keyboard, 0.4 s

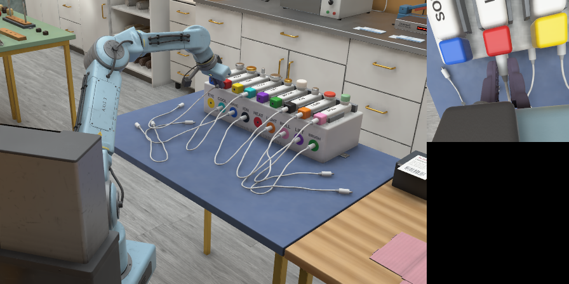R 27 568 1610, 38 85 36, 68 0 -73, 12. Camera 706, 1 44 90, 100 -2 0

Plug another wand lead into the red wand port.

> a2 r2 s1 z15
